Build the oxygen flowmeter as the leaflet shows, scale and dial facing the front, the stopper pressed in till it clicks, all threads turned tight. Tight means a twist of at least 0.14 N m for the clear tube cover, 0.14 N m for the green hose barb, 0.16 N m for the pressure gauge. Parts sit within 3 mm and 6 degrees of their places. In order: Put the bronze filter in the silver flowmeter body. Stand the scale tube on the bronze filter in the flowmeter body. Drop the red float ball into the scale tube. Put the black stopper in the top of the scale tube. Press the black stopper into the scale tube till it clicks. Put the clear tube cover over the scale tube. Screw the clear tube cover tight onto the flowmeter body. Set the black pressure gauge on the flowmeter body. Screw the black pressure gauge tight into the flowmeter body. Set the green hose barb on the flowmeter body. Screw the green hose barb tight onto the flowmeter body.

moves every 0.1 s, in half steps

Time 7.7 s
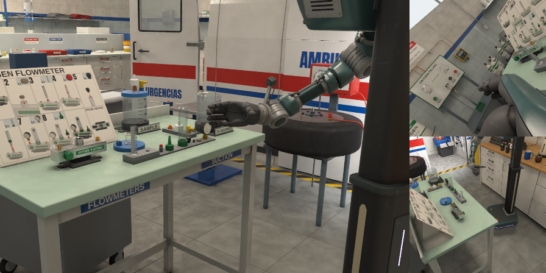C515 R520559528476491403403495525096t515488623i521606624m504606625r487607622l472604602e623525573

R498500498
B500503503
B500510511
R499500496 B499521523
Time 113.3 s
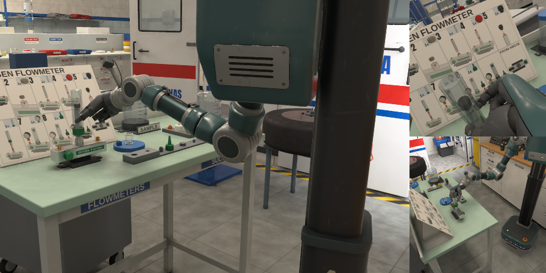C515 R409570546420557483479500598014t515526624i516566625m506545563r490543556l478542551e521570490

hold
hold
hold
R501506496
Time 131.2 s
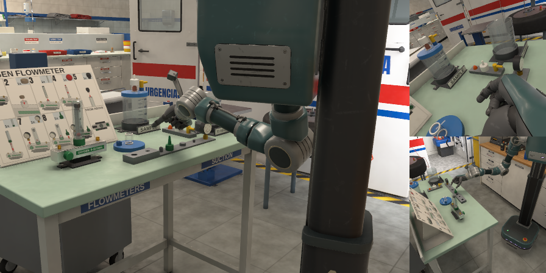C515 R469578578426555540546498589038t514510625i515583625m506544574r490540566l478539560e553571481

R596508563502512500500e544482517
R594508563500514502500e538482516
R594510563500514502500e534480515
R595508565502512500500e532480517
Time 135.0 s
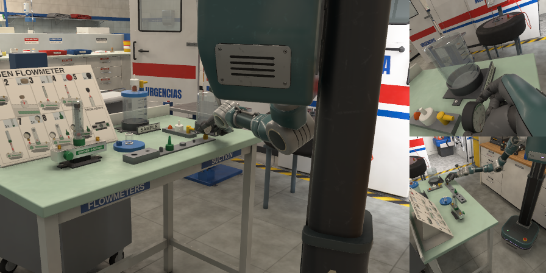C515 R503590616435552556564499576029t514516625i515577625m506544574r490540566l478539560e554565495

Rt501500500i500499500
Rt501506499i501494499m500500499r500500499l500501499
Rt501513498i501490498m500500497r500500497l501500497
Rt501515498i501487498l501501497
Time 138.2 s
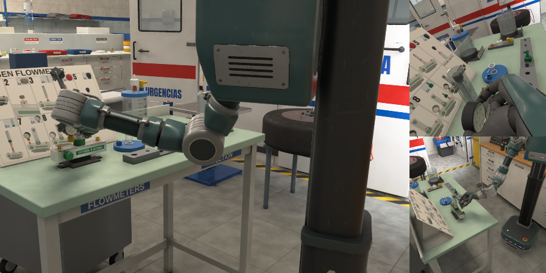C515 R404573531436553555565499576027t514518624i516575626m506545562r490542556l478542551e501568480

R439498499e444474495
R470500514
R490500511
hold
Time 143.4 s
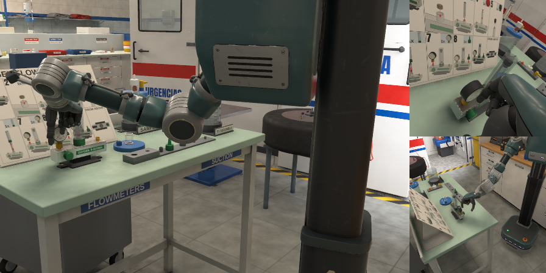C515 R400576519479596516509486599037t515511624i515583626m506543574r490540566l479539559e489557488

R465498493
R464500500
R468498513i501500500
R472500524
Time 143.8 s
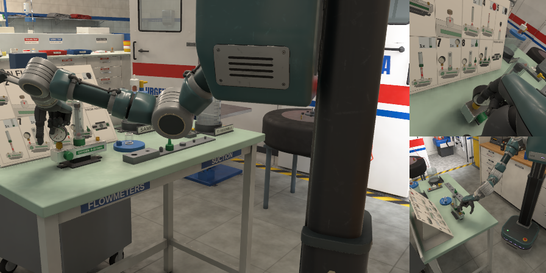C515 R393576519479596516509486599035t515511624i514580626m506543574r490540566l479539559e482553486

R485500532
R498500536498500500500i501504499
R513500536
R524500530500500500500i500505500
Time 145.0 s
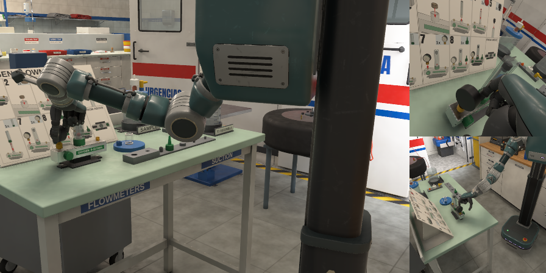C515 R402577524479597516509486599039t515511624i515587625m506543574r490540566l479539559e490557490

R479498466i500494500
R470498473i500494500
R464500486i501494500
R464500498
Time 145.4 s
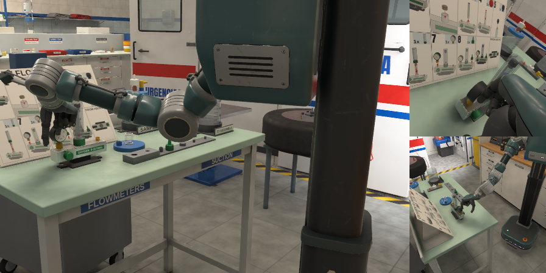C515 R397577518479597516509486599036t515511624i513581625m506543574r490540566l479539559e485555486

R467500515i502498500
R474500524
R487500534i502502500
R498500536i501504501
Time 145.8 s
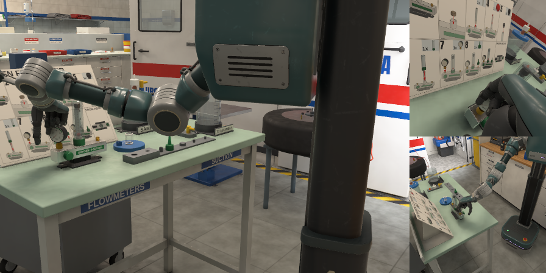C515 R391577522479597516509486599034t515511624i516577625m506543574r490540566l479539559e481552486

R513500536i500506501
R524500530
R533500521i499505500
R539500510i499505499
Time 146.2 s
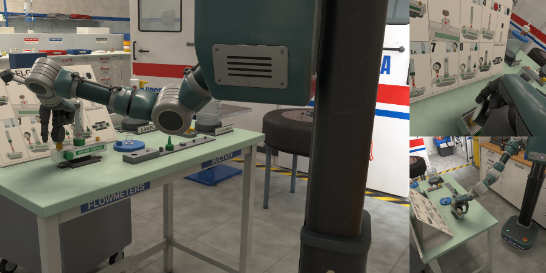C515 R394577529479597516509486599036t515511624i516581626m506543574r490540566l479539559e484553490

R539498494e530514515
R535498483
R527500472i498500500
R518500464i498498500
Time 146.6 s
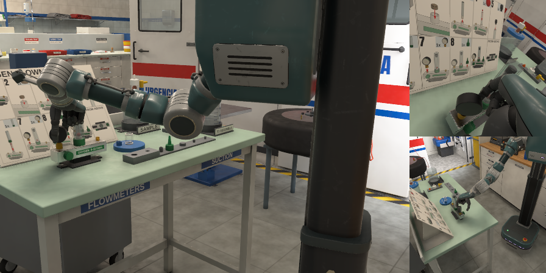C515 R401577527479596516509486599039t515511624i515587625m506543574r490540566l479539559e490556492

R504500460i499496500
R492498460
R479498466i500494500
R470498473i501493501
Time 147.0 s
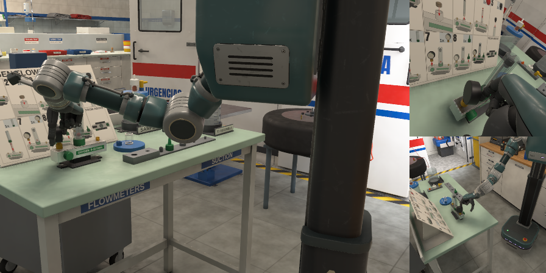C515 R400578520479597516509486599039t515511624i513586625m506543574r490540566l479539559e489557488

R466498487
R464500498i502495501
R465500515
R472500524i502500500
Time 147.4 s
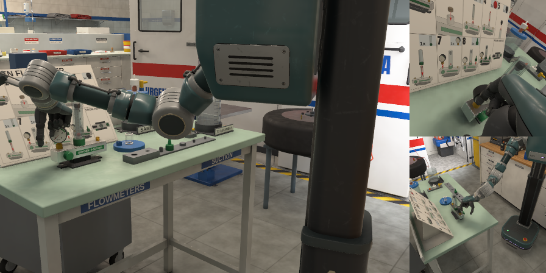C515 R393578519479597516509486599034t515511624i515578626m506543574r490540566l479539559e483554486

R485498532i501502500
R498500536i501504499
R513500534i500506499
R524500530i499507499
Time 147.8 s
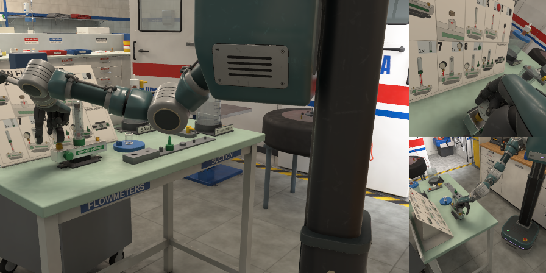C515 R391578526479597516508486599034t515511624i516578625m506543574r490540566l479539559e482551488

R533500519i499506500
R539500510i499505500
R539498494i499503500e530516515
R535498483i498501500
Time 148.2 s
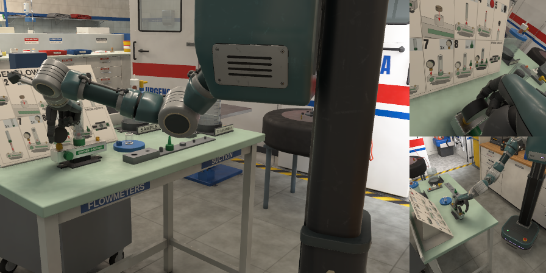C515 R398578529479596516509486599038t515511624i516585625m506543574r490540566l479539559e488555491

R527500472
R518500464
R504500460i499497500
R494500461i500495501
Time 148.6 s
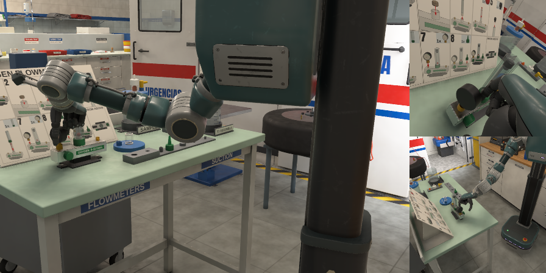C515 R402578523479597516509486599039t515511624i514587625m506543574r490540566l479539559e491557490

R483500467i500494501
R476500474i501493501
R472500484i501493500
R475502492i502495500
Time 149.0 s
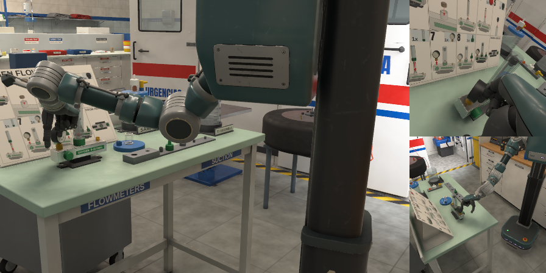C515 R398578519480597516509486599037t515511624i513584626m506543574r490540566l479539559e487556487

R478502499i503495500
R479502503i504495500
R479502505i504495500
R479502507
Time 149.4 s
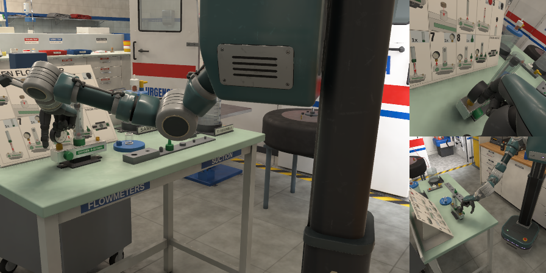C515 R397579519480597517512485598036t515511624i513581625m506543574r490540566l479539559e484555486

Ri505497500
hold
R490502497
R502502490i505501501
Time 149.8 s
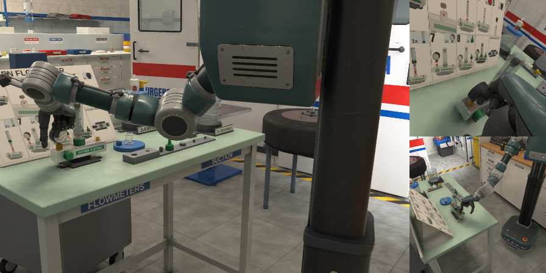C515 R397579519479596517512485598035t515511624i513579625m506543574r490540566l479539559e484555486

R510500489i506502501
R516500490
R515498494i503502500
Ri502502500
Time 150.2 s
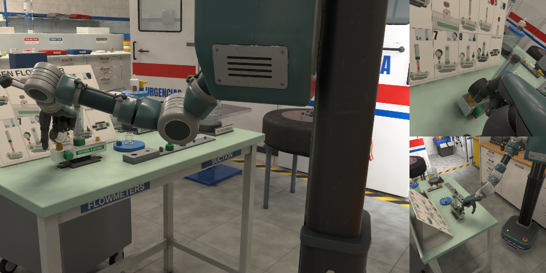C515 R398579517479597516509486599036t515511624i519580626m506543574r490540566l479539559e487557486

Ri497502500
R502498498i496501500
hold
Ri498500500
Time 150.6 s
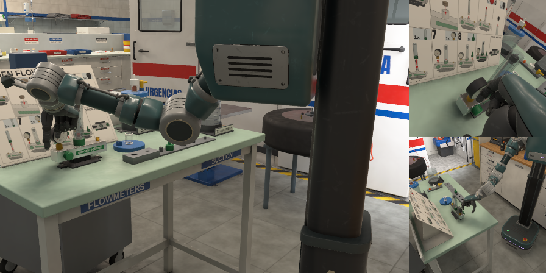C515 R399579517479597516509486599036t515511624i516582625m506543574r490540566l479539559e488557486

hold
R502498498
hold
hold
R502498498
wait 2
R507488493t500505500i500495500
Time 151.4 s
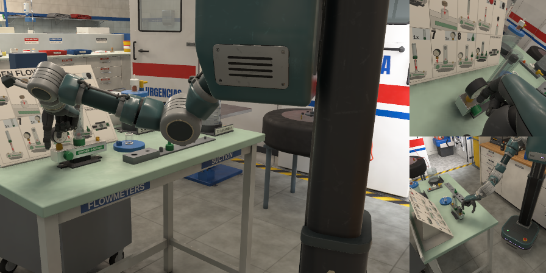C515 R399579518479597516509486599036t515511624i515582625m506543574r490540566l479539559e488558486

R515476492
R536472503499498506500t500505500i500495500e533508523
R560476519496494514500t500504500i500495500
R585486539495494517500t500503500i500495500
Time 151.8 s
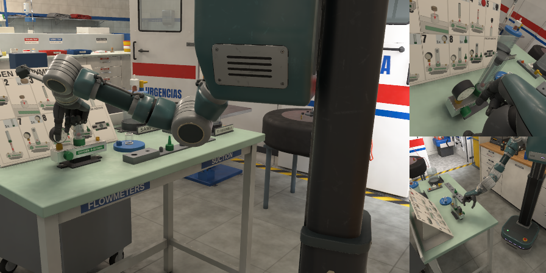C515 R407574520473595514507488599027t515517624i515575626m506543574r490540566l479539559e495560490

R599492552495494517500t500503500
R605498557495494517500t500501500
R604502559495492517500t501506500i501493499m500500499r500500499l500500499e631512540
R604504561496492516500t500500501i500499500m500500501r500500501l500500501e636500537
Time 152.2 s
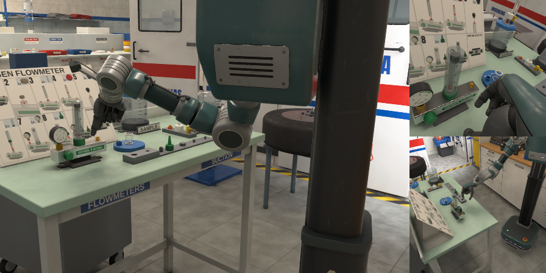C515 R428573531461592509503491600020t515521624i516570625m506543573r490540565l479539559e519564498

R604506562498494516500t500505499i500495499m500500499r500500499l500500499e637492529
R602508562497494518500t500499500i500503500m500500501r500500501l500500501e639484519
R600512562495494517500i500503500
R599512564495494517500
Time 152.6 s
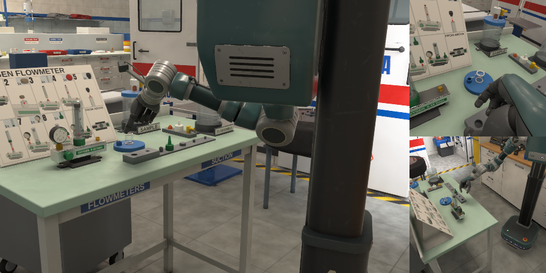C515 R448575544450586505499494600021t515521624i516572625m506543574r490540566l479539560e547562503

R597516566495494517500
R595518567497494518500
R594522571498494516500
R592526573496494516500e587454487
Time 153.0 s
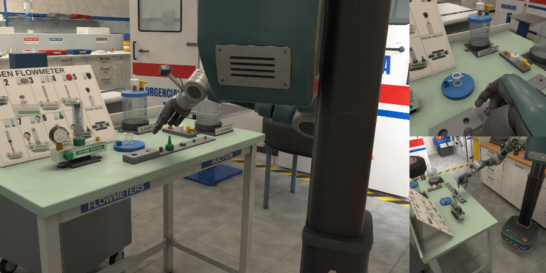C515 R466578558440580500494496600022t515521624i515573625m506543574r490540566l479539560e570555499

R586530574495494517500e573450497
R573540576497494518500e553450508
R557548574497494518500
R527544559497494518500
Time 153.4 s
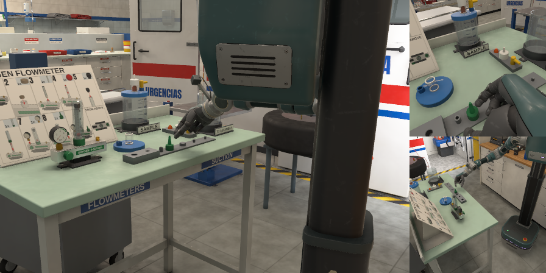C515 R479586573431572494489498599022t515521624i515573625m506543574r490540566l479539560e582545501

R504538539495494517500
R493522517
hold
R499500496
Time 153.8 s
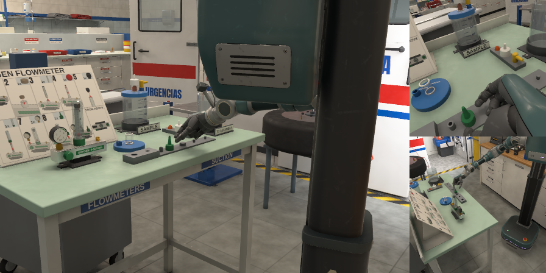C515 R479590577427567491487499599022t515521624i515573625m506543574r490540566l479539560e581541506

hold
hold
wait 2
R497498495
hold
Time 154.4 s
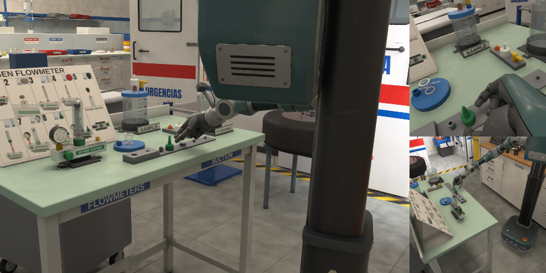C515 R478590577427568491487499599022t515521624i515573625m506543574r490540566l479539560e581541506

hold
hold
R489512504
R478526511502500502500
R474532510
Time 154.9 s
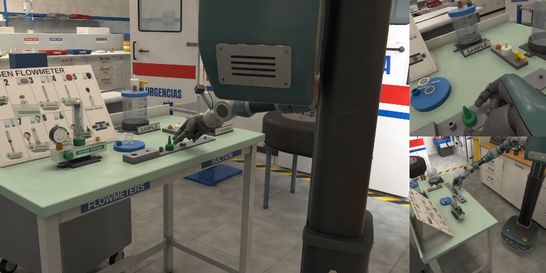C515 R476593578426567491487499599022t515521624i515573625m506543574r490540566l479539560e578542507

R479528505
R484520500
R488516496
R493508495
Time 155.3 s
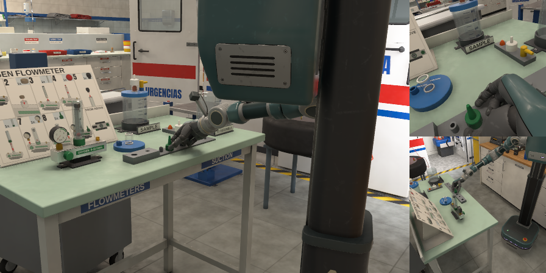C515 R473598579426567491487499599022t515521624i515573625m506543574r490540566l479539560e573546507

hold
hold
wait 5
Rt500505500i500496500
hold
